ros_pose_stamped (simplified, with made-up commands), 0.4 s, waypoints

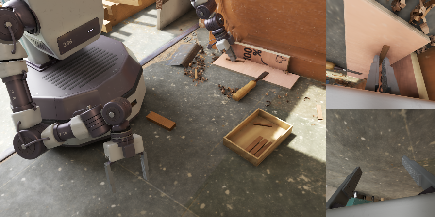R 505 -215 104, 34 -34 -88, 31 92 -24, 104. L 386 663 14, 49 11 -87, -23 97 0, 9. Camera 980 -510 862, -52 54 -66, 77 63 -10
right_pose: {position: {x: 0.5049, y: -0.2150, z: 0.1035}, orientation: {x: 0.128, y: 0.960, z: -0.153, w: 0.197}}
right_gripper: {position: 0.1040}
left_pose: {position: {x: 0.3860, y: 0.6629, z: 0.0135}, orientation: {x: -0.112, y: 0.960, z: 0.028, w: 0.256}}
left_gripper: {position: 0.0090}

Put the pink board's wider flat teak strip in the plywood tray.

right_pose: {position: {x: 0.5054, y: -0.2149, z: 0.1027}, orientation: {x: 0.127, y: 0.961, z: -0.151, w: 0.194}}
left_pose: {position: {x: 0.3987, y: 0.6474, z: 0.0635}, orientation: {x: -0.113, y: 0.959, z: 0.031, w: 0.258}}
left_gripper: {position: 0.0002}
